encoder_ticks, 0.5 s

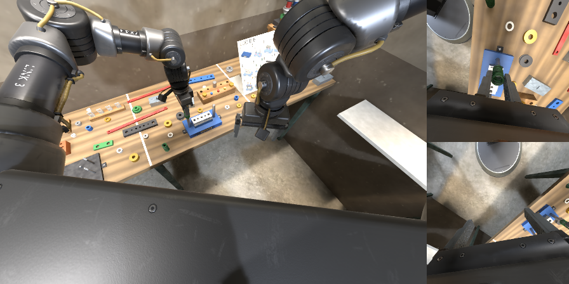R joints 121 11 -112 131 -58 14 -153, 375 -96 298, 0 0 -100, 0 100 0, 110. L joints 97 21 -116 89 -67 7 102, 561 192 164, 0 0 -100, 82 57 0, 25. Torso joints 871. Base. Camera 115 7 699, 48 6 -88, 12 -99 0
3430,2177,769,3540,1384,2203,313,110,3151,2285,727,3055,1289,2129,3214,25,871,0,0,2048

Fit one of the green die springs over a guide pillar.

3430,2177,769,3540,1384,2202,313,110,3079,2270,712,3003,1331,2086,3184,1,871,0,0,2048
